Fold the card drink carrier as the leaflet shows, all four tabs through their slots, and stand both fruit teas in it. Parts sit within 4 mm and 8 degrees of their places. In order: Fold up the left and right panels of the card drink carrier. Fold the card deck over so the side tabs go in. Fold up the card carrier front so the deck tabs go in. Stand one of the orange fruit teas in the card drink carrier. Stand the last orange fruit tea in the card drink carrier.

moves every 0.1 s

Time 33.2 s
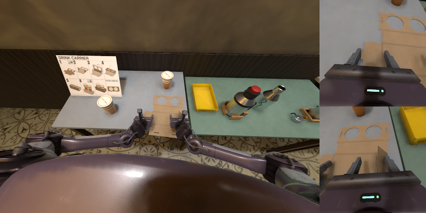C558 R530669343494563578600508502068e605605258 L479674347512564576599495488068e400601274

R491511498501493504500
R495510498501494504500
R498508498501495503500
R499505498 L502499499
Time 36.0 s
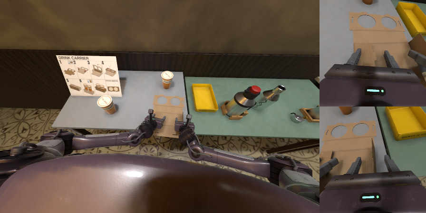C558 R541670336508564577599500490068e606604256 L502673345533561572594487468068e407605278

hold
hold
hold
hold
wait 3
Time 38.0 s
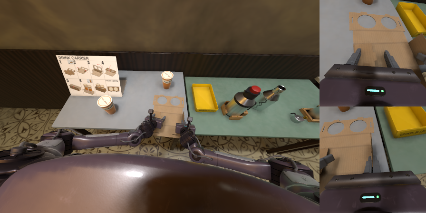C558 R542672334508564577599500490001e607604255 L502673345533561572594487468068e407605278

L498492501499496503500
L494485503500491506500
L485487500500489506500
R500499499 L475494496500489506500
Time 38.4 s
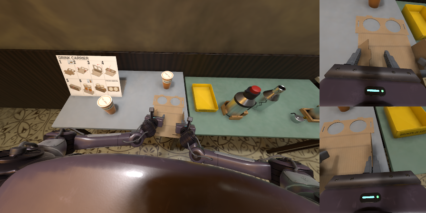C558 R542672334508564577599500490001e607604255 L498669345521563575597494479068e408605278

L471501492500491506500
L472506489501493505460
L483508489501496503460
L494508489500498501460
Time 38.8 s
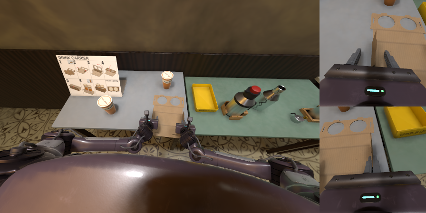C558 R542672334508564577599500490001e607604255 L488670342508564576599500489068e407605277

L499505493
hold
L500499499500500500460
R500499499500500500519 L500499499500500500460
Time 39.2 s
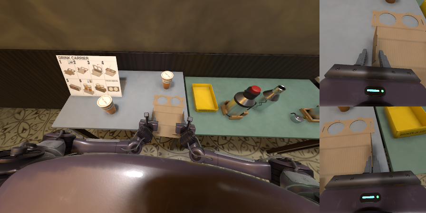C558 R542672334508564577599500490001e607604255 L487672340507564576599501490028e407605277

L500499499500500500472
hold
hold
hold
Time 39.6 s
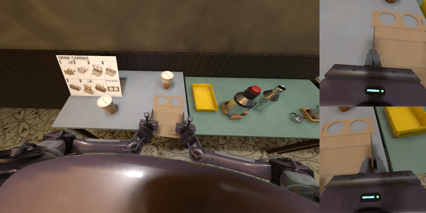C558 R542672334508564576599500490020e607604255 L487672340507564576599501490001e407605277

hold
R499498499500500500530
R499487500
R500476504
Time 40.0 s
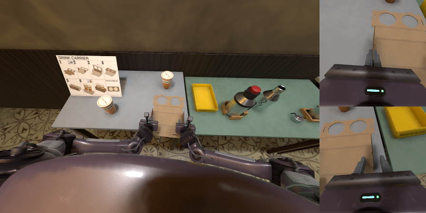C558 R542670334508564576599500490049e608603255 L487672340507564576599501490001e407605277

R501474517497500500500
R502477531495500501500
R504486541494500501500
R505495547493500500500
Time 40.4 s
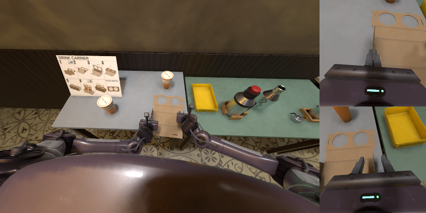C558 R543661348508569572599500490050e608602256 L487672340507564576599501490001e407605277

R505498549493500500500
R504500548493499501500 L500500499501500500500
R503507543494499501500 L500499498503500499500
R503514538496500501500 L500498498505501499500
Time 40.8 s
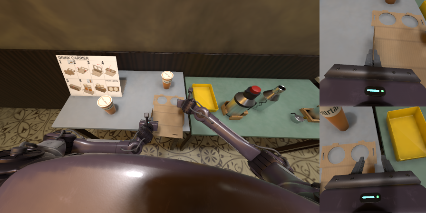C558 R545662369507576565599499490050e596608262 L487672340508563577599500490001e408606277

R502519529 L500498498505500500500
R501523519500499500500 L500498498505500500500
R500522510
R501517504e490502505
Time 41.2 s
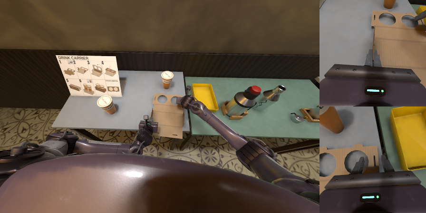C558 R545672379507577563599499490050e589608270 L487671339508558581599501489001e409607276

R500510500
hold
R500499499
R500499499500500500479
hold
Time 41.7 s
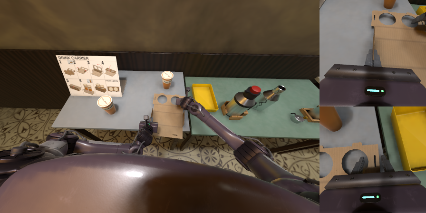C558 R545675379507577564600499490050e588609270 L487671339508558581599501489001e409607276

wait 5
R500499499500500500496
hold
hold
L501499499500500500523
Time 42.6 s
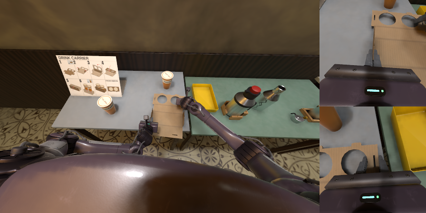C558 R546674379507577564600499490032e588609270 L487671339508558581599501490001e409607276

hold
hold
hold
hold
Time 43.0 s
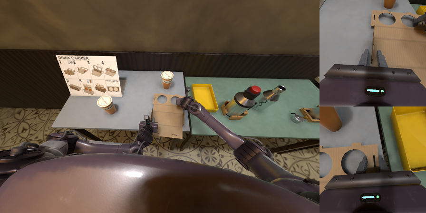C558 R546674379507577564600499490032e588609270 L488671339508558581599501490024e409607276

hold
R500499499 L499500494498502500500
L498500485494506500500
L498498475493510501500
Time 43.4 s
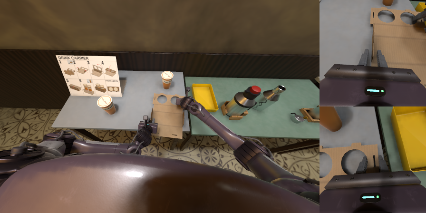C558 R545674379507577563600499490032e587609270 L487672336511562578599500485024e406605276

L498496467496513501500
L509497470499513500540
L529498483500510500540
L544498500500504500540
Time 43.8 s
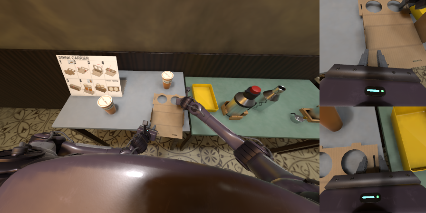C558 R546674380507577564600499490032e588609270 L493670326524564573595500468030e402602275

L548498513500495500540
L542501520500489500540
L531503521501486500540
L517507515501487500540
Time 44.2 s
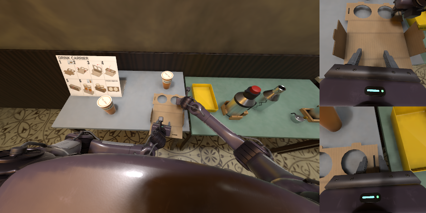C558 R545674379507577564600499490032e587609270 L510671334514564575598500481064e423613278

L507511507500492500540
L501513502500496500535
L499512499500498500500
R498495498501500500500 L498512497
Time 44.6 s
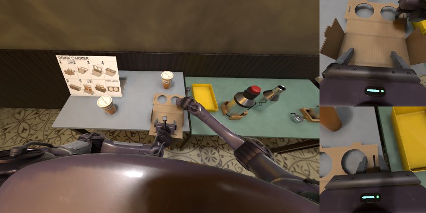C558 R546675380507577564600499490032e588609270 L513675337508563577599500490110e431616279

R498488496503501500500
R498479493505501499500
R497471487507500499500
R496468481509500499500
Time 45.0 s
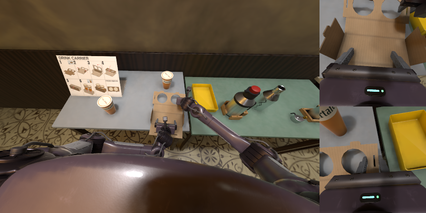C558 R545666377507571570600499490032e593607267 L513675337508562578599500490110e432616279

R496469475510500499500
R495474471510500499500
R494480469509500499500e518491490
R495487471507500499500
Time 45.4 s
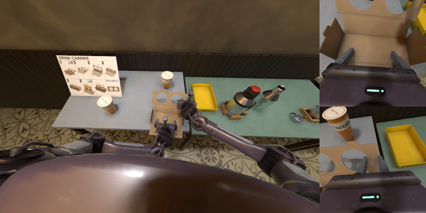C558 R544654367508558581600499490032e603603263 L513675337508562578599500490110e432616279

R495493475506500500500
R496498483503500500513
R497502491500500500500
hold
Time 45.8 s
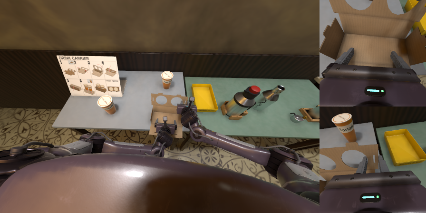C558 R543651360509552585600499490036e606601263 L513675337508562578599500490110e432616280

hold
hold
hold
R504499500500498500500
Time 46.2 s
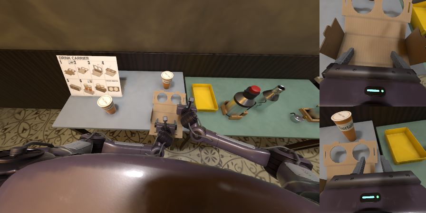C558 R543652359509553585600499490045e606601263 L513675337508562578599500490110e432616280

R512498501500494500500
R517497502500490500500
R517498502499486500500
R515500502499484500500
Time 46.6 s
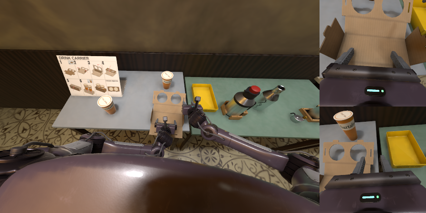C558 R550651360497553585600499505045e614595257 L513675337508562578599500490110e432616280

R515502504499483500500
R513504507499483499460
R511506510499483499460
R507509511499483500460
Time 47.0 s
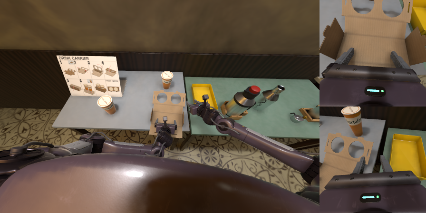C558 R555653363475554580595498530045e621587255 L513675337508562578599500490110e431616280

R505511512499483500500
R504511513499483499500
R503511513499483499468
R502512512499483500500
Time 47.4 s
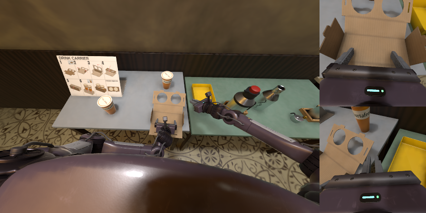C558 R558658369456556571584498554004e620586260 L513675337508562578599500490110e431616279

R502512512499483500500
R502512512500484499500
R499514511499484499500
R496515510499483499500
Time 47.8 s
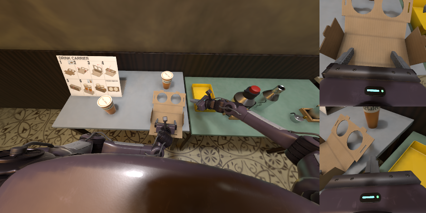C558 R559664374440557556568499574000e614586270 L513675337508562578599500490110e431616279

R493515509499483500500
R492515507499484500500
R491514505499485499500
R493509503500489499500
